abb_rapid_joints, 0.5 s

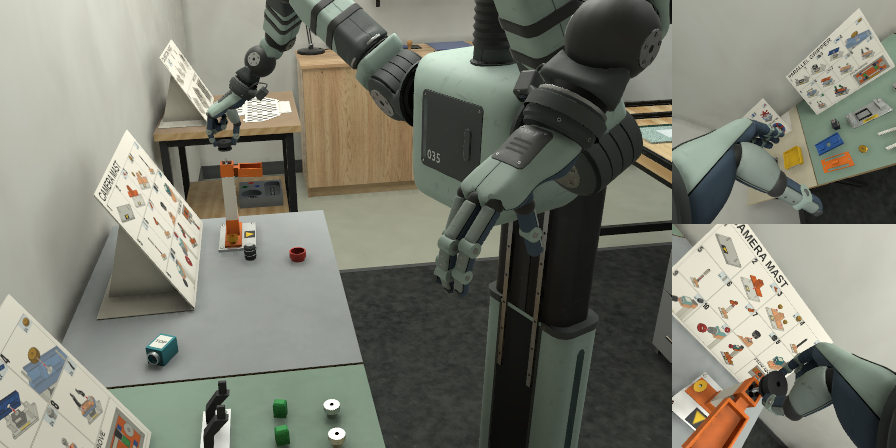R joints 149 40 -83 96 -57 -6 -32, 272 -645 249, 0 0 -100, 93 -37 0, 17, tips 12 19 104, 13 59 105, 5 38 52, -8 36 47. L joints 154 -10 -77 113 -72 -22 -13, 397 396 441, 0 0 -100, -100 0 0, 81, tips 13 10 103, 18 -89 104, 3 -89 105, -11 -90 102. Torso joints 820. Base. Camera 750 774 710, -43 -80 -42, -87 49 -3
T_ROB_R: MoveAbsJ [149.4,39.7,-83.5,96.1,-57.1,-6.1,-32.4], vmax, fine, tool0;
T_ROB_R: g_MoveTo 17.3;
T_ROB_R: Set_thumb [12.3,18.7,104.0];
T_ROB_R: Set_index [12.5,59.3,105.2];
T_ROB_R: Set_middle [5.3,37.8,52.4];
T_ROB_R: Set_ring [-8.4,35.7,46.7];
T_ROB_L: MoveAbsJ [154.3,-10.5,-77.4,113.2,-72.5,-21.8,-13.1], vmax, fine, tool0;
T_ROB_L: g_MoveTo 80.6;
T_ROB_L: Set_thumb [12.6,10.3,103.3];
T_ROB_L: Set_index [17.7,-89.0,104.3];
T_ROB_L: Set_middle [3.4,-89.5,105.3];
T_ROB_L: Set_ring [-10.5,-90.1,102.1];
Set_torso [820.3];
Set_base [0.0,0.0,0.0];

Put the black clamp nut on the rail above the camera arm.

T_ROB_R: MoveAbsJ [149.2,39.9,-83.3,96.2,-57.0,-5.9,-32.5], vmax, fine, tool0;
T_ROB_R: g_MoveTo 1.8;
T_ROB_R: Set_thumb [13.7,29.2,102.0];
T_ROB_R: Set_index [13.6,49.4,103.2];
T_ROB_R: Set_middle [5.4,37.8,52.3];
T_ROB_R: Set_ring [-8.4,35.3,47.1];
